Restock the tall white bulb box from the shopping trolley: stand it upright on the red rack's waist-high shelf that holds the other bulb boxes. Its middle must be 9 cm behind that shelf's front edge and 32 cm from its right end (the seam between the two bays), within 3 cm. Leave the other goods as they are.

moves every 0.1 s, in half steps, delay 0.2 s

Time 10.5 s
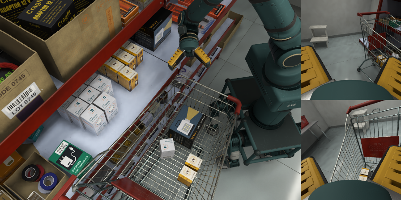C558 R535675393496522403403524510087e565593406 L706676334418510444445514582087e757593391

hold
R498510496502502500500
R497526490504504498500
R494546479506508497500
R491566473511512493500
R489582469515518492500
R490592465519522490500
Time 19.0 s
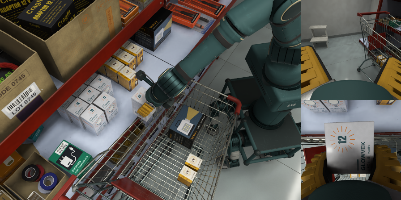C558 R494694372465591520548499588060e570594381 L706676333418510444445514582087e757593391

R438566552e431554523
R452568537e440552520
R465564524e452548517
R480550514e464536512
R489538507500500500500e477526510
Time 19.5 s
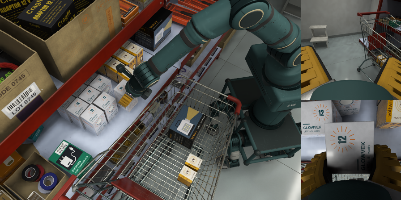C558 R478709386465591520548499588060e554606386 L706676334418510444445514582087e757593391

R496518502e487512505
Re496506502
hold
hold
R500500500
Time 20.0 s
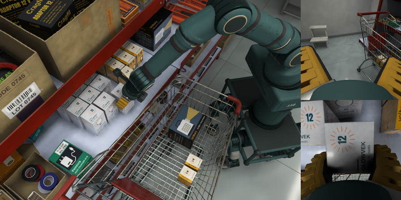C558 R476715388464591520548500588060e551610387 L706676334418510444445514582087e757593391

R498504502
R498508502
R498510502e493506509
R498510502e493506511
R498508504
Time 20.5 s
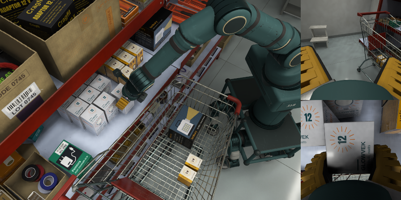C558 R476717388465591520548500588060e550611388 L706676334418510444445514582087e757593391

R498508502
R498508502
R498508502
R500508500
R500500500
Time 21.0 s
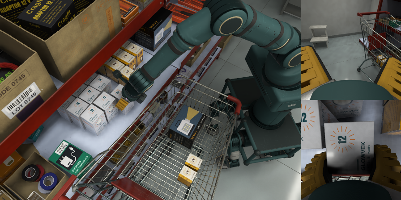C558 R475719388465591520548500588060e549612389 L706676334418510444445514582087e757593391

hold
R500500500
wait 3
R500500500500500500521
hold
hold
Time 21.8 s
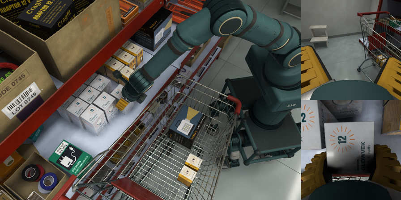C558 R475719388464591520548499588060e549612389 L706676334418510444445514582087e757593391

hold
hold
hold
hold
R509488495
R519474490
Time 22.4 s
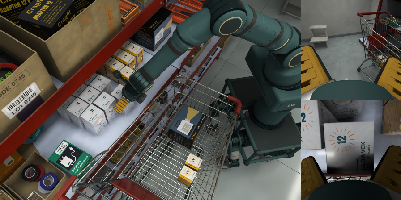C558 R475719388464591520548499588087e549612389 L706676334418510444445514582087e757593391

R534454480
R549442471500500498500
R564436463498500496500
R573438462497500494500
R571444461497500494500
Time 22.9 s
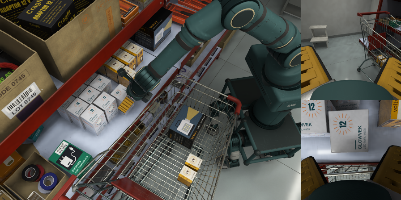C558 R484709384465591520548500588087e558601388 L706676334418510444445514582087e757593391

R562454464497500492500
R550466469
R539476478498500496500
R521486488
hold
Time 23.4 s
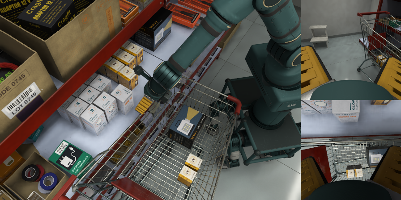C558 R500696375469593517548499588087e570591391 L706676334418510444445514582087e757593391

hold
R500502500
hold
hold
hold
